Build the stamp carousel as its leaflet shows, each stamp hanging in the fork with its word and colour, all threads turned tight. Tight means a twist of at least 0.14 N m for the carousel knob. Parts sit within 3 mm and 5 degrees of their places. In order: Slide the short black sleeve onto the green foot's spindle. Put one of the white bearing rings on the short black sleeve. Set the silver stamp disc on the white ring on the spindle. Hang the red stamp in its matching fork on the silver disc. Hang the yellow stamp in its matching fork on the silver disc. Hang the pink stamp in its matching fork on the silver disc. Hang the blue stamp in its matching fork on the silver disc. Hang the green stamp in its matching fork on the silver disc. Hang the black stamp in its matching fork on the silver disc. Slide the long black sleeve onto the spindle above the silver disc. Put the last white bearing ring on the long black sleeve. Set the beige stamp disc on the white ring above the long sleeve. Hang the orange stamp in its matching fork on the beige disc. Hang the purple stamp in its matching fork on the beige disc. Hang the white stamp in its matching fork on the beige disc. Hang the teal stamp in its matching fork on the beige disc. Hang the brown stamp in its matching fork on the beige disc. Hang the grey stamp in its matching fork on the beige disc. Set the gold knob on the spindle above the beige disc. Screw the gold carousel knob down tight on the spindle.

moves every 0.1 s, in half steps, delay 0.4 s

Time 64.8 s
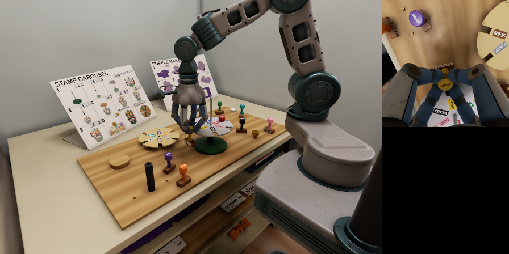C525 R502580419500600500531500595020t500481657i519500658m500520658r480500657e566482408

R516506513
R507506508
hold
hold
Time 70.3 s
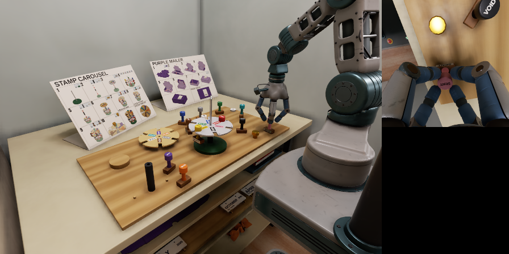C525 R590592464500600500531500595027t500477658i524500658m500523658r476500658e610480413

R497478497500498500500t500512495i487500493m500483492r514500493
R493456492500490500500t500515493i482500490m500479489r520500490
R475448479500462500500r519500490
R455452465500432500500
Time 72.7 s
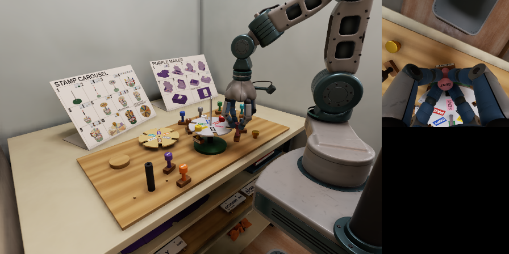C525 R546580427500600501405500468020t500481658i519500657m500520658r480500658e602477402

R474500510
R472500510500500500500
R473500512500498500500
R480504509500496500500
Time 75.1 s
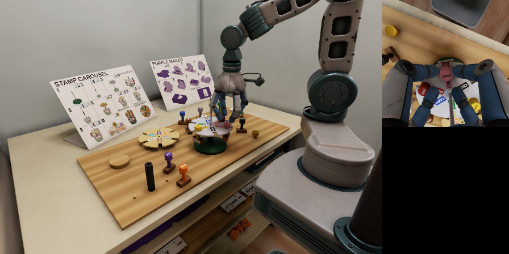C525 R538571431499600501404499471038t500471658i529500657m500529658r471500658e599477403

R457494569
R438504576
R423514581502504499500
R415522582503506501500
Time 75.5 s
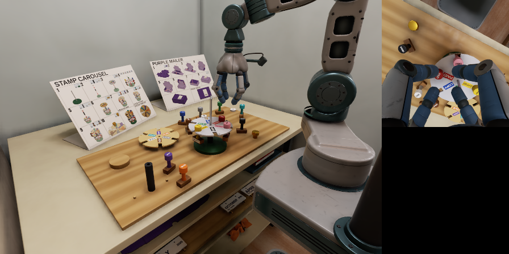C525 R539559439499600500407499464038t500471658i528500657m500528658r471500658e600477404

R411526582501506502500
R411530582501506502500
R410536580503506501500
R410542575503508501500
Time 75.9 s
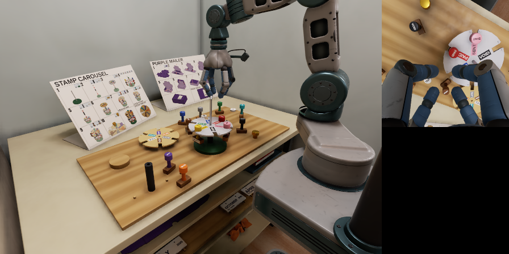C525 R527559456500600500407500464038t500471658i528500657m500528658r471500658e584479414

R415550571503506501500e410572556
R426558565503504501500e420576550
R452558543503504501500
R475550520
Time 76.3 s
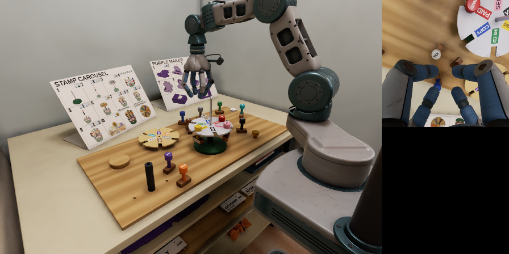C525 R509565474500600499405500468038t500471658i528500657m500528658r471500658e563489428

R491528505
hold
hold
hold
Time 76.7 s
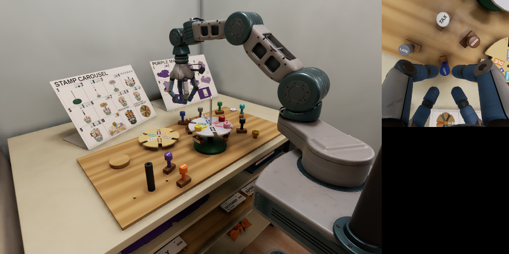C525 R495576486501600499404500472038t500471658i528500657m500528658r471500658e547503439

R499524498
R499546498
R500552500
R500544500
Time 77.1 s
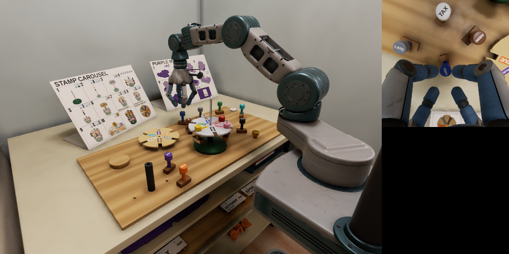C525 R493581488500600500404500472038t500471658i528500657m500528658r471500658e545505439

R502528499
hold
hold
hold
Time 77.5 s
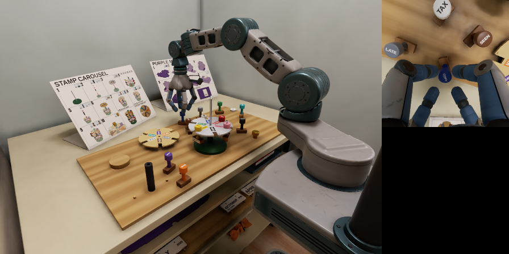C525 R493587488500600500404500472038t500471658i528500657m500528658r471500658e545507440

Rt500505500i496500500m500495500r505500500
R500500500
Rt500505500i496500500m500495500r505500500
Rt500505500i496500500m500495500r505500500
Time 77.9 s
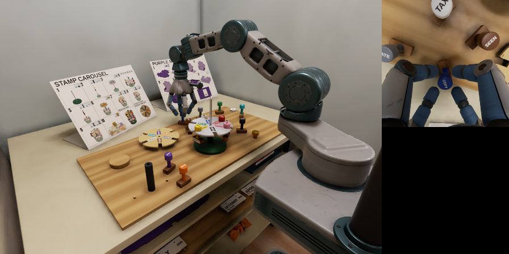C525 R493592488500600500404500472038t500471658i528500657m500528658r471500658e545508440

Rt500505500i496500500m500495500r505500500
R500500500500498500500t500505500i496500500m500495500r505500500
Rt500500499i496500501m500499500r506500500
R500496500t500503498i497500499m500495498r504500498
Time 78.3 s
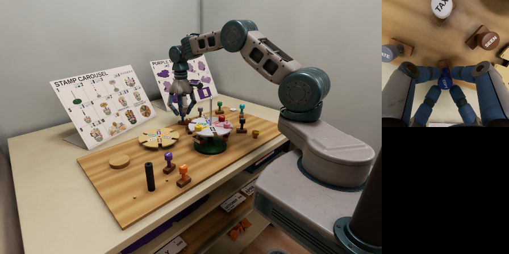C525 R493592488500600500404500472027t500477658i524500657m500523658r476500658e545508440

R501480497t500508496i491500495m500488494r510500494
R506458493t500512495i484500491m500482491r517500491
R527436480500492500500t500513494i482500490m500481490r518500490
R548424463500484500500i483500491m500481490
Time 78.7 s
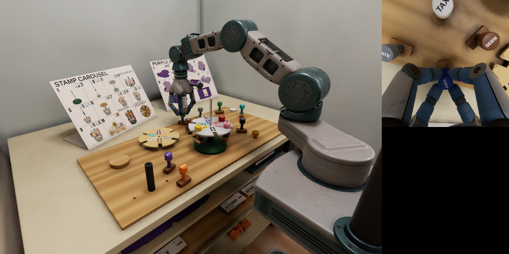C525 R493592488500600500404500472023t500479658i521500658m500521658r480500659e545508440

R564428449500478500500
R576442440499474498500
R584468437497470499500e589450457
R585492437497468499500e587462460
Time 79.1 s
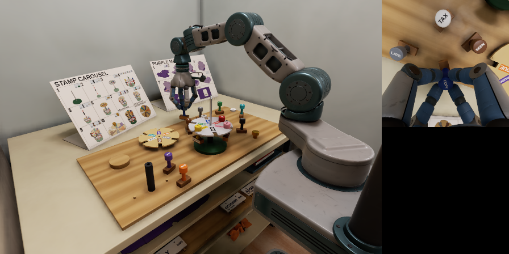C525 R495584486500600500405500469020t500481657i520500657m500520657r481500657e548503438

R568522441497470499500
R540542445497474499500
R504542458499482498500
R486528473500492500500
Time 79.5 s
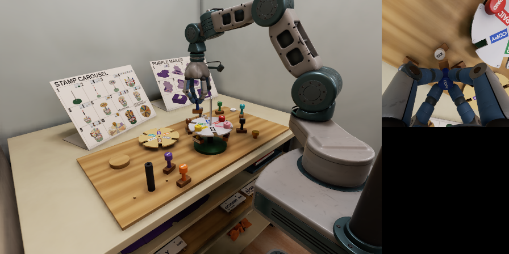C525 R511572473500600501412500452020t500481657i520500657m500520657r481500657e565489428

R487514488
R494504496
hold
hold
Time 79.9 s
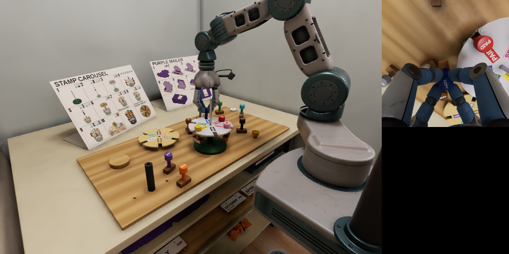C525 R519579461500600500423500436020t500481657i520500657m500520657r481500657e574486422

R502500487497498499500
R506500475497496497500
R505498466497496499500
R504500464498496501500
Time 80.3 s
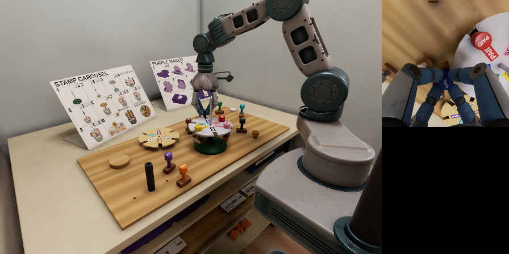C525 R518580460500600500423500436020t500481657i520500657m500520657r481500657e572486422

R504504471500496500500
R503508480
hold
hold
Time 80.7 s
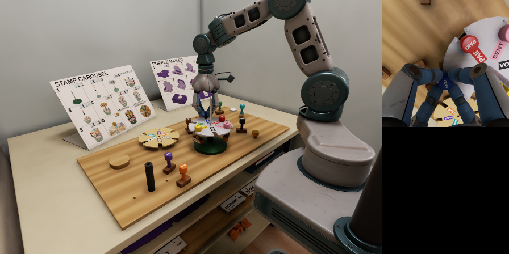C525 R519580455501600499425499434020t500481657i520500657m500520657r481500657e573485420

hold
R500500500
Rt500506498i491500496m500490496r509500496
Rt500500499i501500500m500499500r501500500
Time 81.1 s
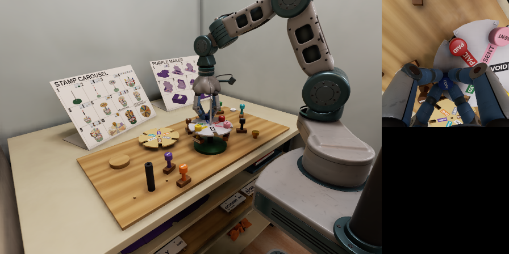C525 R519581451501600499426500433020t500481657i520500657m500520657r481500657e574484418

Rt500498500i502500500m500502500r498500500
Rt500496500i504500500m500504500r496500500
Rt500493500i507500499m500508499r492500499
Rt500493500i506500500r491500500
R500488500i503500500m500504500r495500500
R500464500
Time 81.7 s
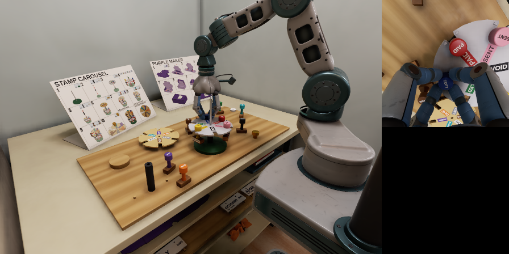C525 R519581451501600499426500433023t500479657i522500657m500521658r480500658e574484418

R503444509500508500500
R510440526500526500500
R518452549500552500500
R524472570501576497500
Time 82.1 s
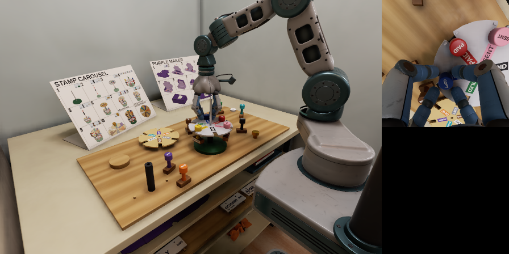C525 R519580451501600499426500433038t500472657i528500657m500528657r472500657e575484418

R526490584501592497500
R525502587502598499500
R525506587502598499500
R526506584502598499500
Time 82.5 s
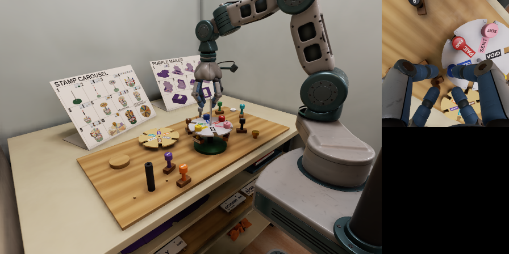C525 R521569455500600499417500444038t500471657i528500657m500529658r472500657e578482418

R525506585502598499500e491524544
R525504587502598499500e493528545
R527504586503598501500
R525504585503598501500
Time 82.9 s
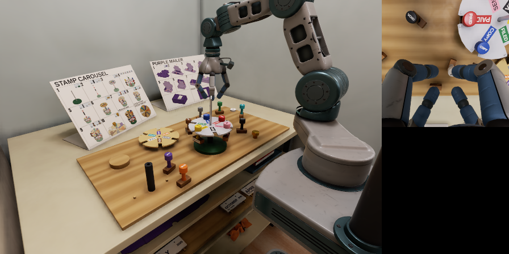C525 R527567475501600499402501519038t500471657i528500657m500529658r472500657e576485426

R525504585502598499500
R525508585502598499500
R523520581502594499500
R523536575503588501500
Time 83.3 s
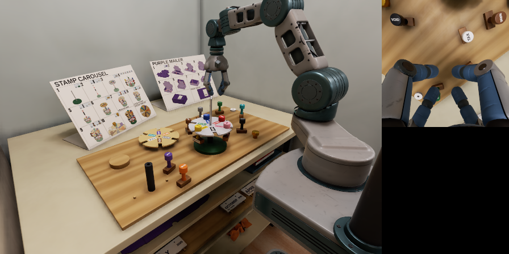C525 R533568494500600499440501580038t500471657i528500657m500529658r472500657e574490436

R517548558503566501500
R509550531502536499500
R502536510502514499500
R499516503
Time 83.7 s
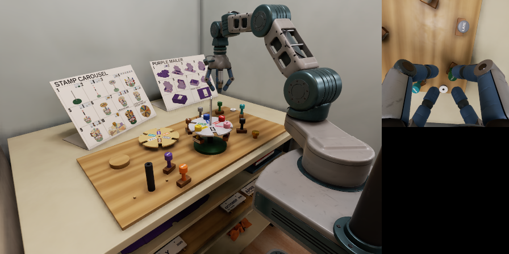C525 R538570510500600499500501600038t500471657i528500657m500529658r472500657e570499448

hold
hold
hold
R500508500500516500500
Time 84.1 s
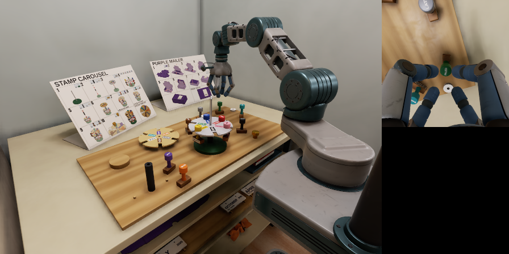C525 R541580520500600499541501591038t500471657i528500657m500529658r472500657e568506454

R502518499500530500500
R499532498500528500500
R499540498500520500500
R500540500500510500500
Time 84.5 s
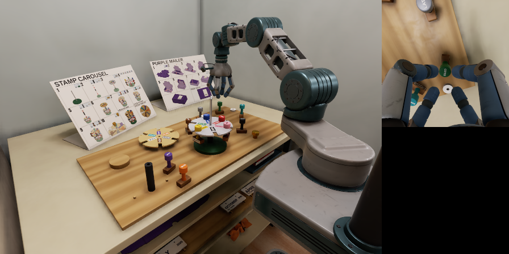C525 R541581520500600500541500591038t500471657i528500657m500529658r472500657e568506454

R500534500
R500520500
hold
R500500500
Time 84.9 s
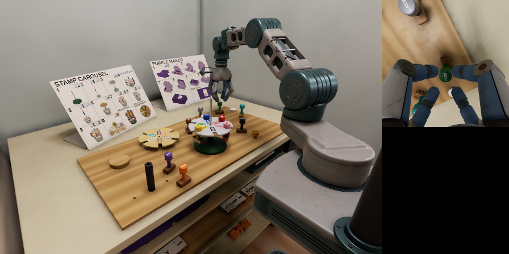C525 R541587520500600500558500582038t500471657i528500657m500529658r472500657e568507455

hold
Rt500504500i496500500m500495499r504500500
Rm500495499
Rt500504500m500495500r504500500
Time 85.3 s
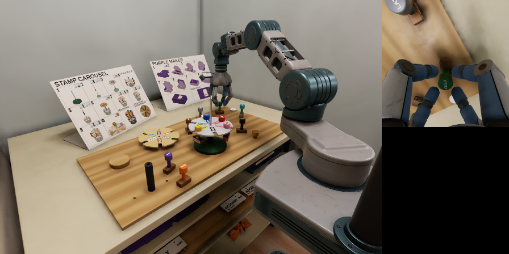C525 R541592520500600500559500581038t500471657i528500657m500529658r472500657e567509455

Rt500504500i496500500m500496500r505500500
Rt500504500m500496500
Rt500504500i496500500m500496500r505500500
Rt500504500i496500500m500496500r505500500
Rt500499500i499500500m500501500r500500501
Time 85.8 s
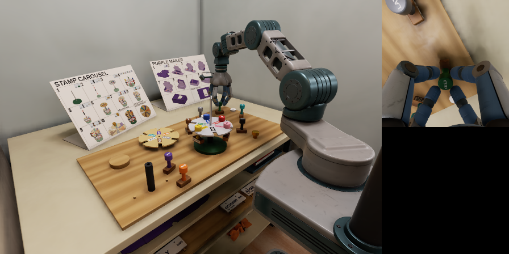C525 R541592520500600500559500581030t500475657i525500657m500524657r475500657e567508455

R500496500t500504498i494500497m500493497r506500497
R499478496500498500500t500509496i488500494m500486493r513500493e507494495
R493456488500496500500t500512494i483500491m500481491r519500490
R477442461500488500500m500483491r517500491
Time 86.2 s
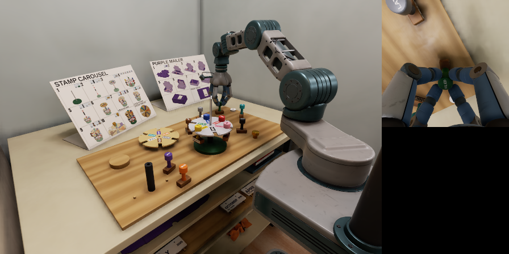C525 R541592520500600500559500581023t500479658i521500658m500521658r479500658e567508455

R458440432500476500500
R444448412500468500500r517500491
R442458404500466500500
R436468402498464501500
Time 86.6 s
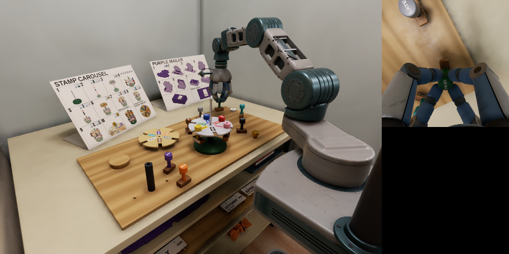C525 R540585518500600500557500582020t500480657i520500656m500520657r481500657e568506454

R432474401497464499500
R429480400497464499500e484476450
R428482401500464500500e485482454
R429486405500464500500
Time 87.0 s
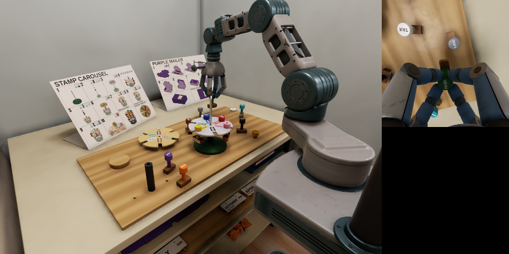C525 R530576502500600501539499592020t500480656i520500656m500519657r481500657e566494441

R426492403498464501500
R426502402497464499500
R432510401497464499500
R452528405498464501500
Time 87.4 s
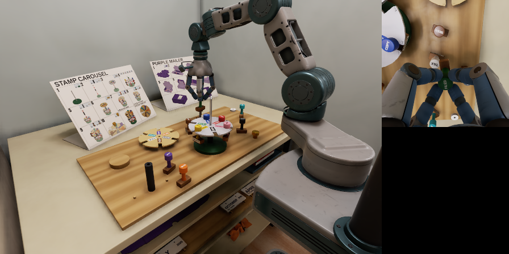C525 R514571480500600501512499599020t500480656i520500656m500519657r481500657e563488430

R476544411500468500500
R504540435500480500500
R520528461498490501500
R518514485
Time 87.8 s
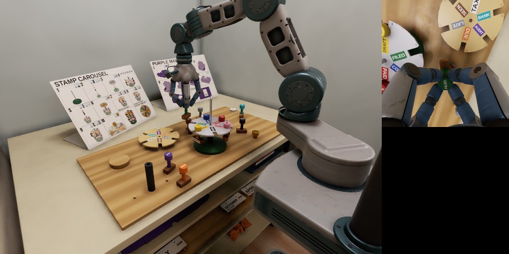C525 R497572457500600500482500598020t500480656i520500656m500519657r481500657e556486421

R508504497
R500502500500500500500
hold
hold
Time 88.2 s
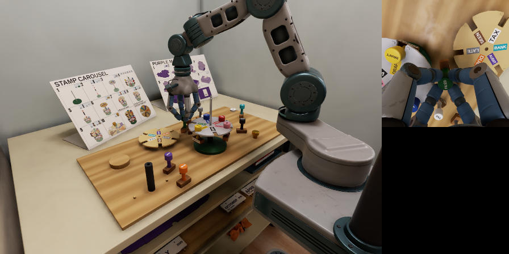C525 R498580444500600500468500595020t500480656i520500656m500519657r481500657e556484416

R514498497500504500500
R529498492498508501500
R536498489
R536500489499500498500
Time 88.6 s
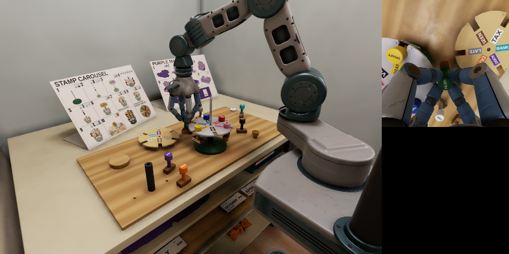C525 R498580444500600500468500595020t500480656i520500656m500519657r481500657e557484416

R526504489
R518508491
R509506497
hold
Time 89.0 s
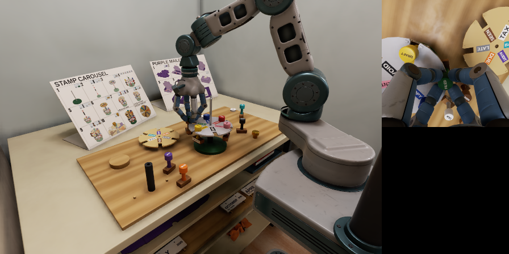C525 R504580442500600499472501596020t500480656i520500656m500519657r481500657e562483415

hold
R502500499t500509496i485500493
Rt500504498i493500497m500492496r508500496
Rt500499500i501500500m500501500r499500500
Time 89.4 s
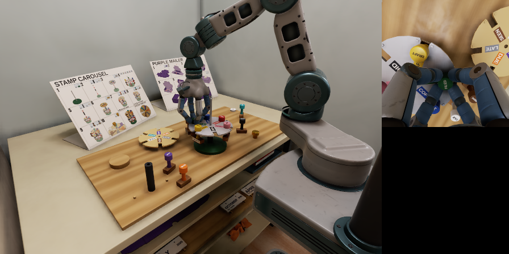C525 R507581441501600499471501596020t500480656i520500656m500519657r481500657e564482414

Rt500498500i502500500m500502500r498500500
Rt500496500i504500500m500504500r496500500
Rt500494500i506500500m500507500r493500500
R500496500t500494500i506500500m500508500
R500474500m500505500
R499450504m500502500
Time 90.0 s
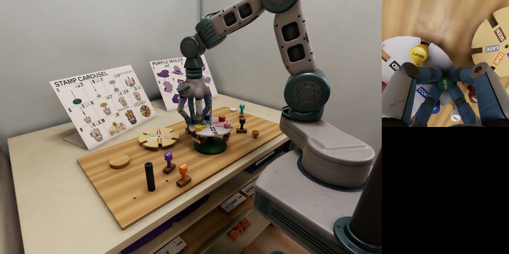C525 R508581441501600499471501596024t500478657i522500657m500521657r479500657e565482414

R506434521501504502500t500500501i501500501
R515432541500510500500t500500501
R526440554500512500500
R537456555500512500500
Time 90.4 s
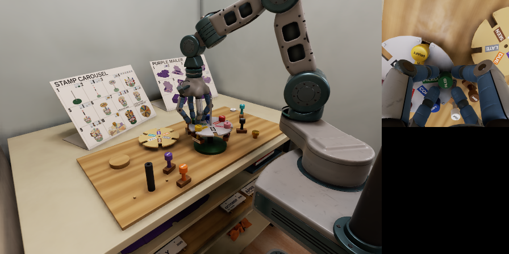C525 R508579441501600499471501596037t500472657i528500657m500529657r472500657e565481413

R552476549500510500500
R568492541
R588508536
R605520530e567496497
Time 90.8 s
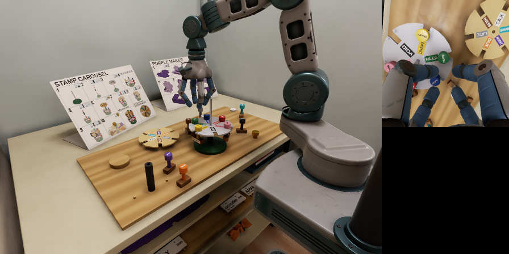C525 R511565448500600499476501597038t500472658i529500658m500529657r472500657e570480413

R615530524e572496493
R618534521e568496488
R609546520502498499500e557496492
R595558516
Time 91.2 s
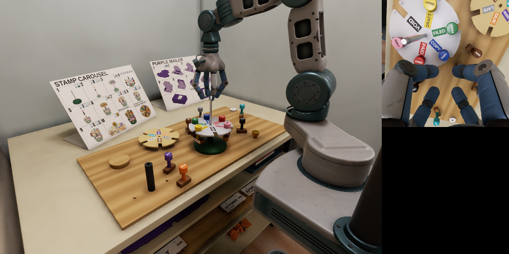C525 R525562458500600499481501598038t500472658i529500658m500529657r472500657e580478414

R564558511
R531548504
R509528501
R502510499500500500500
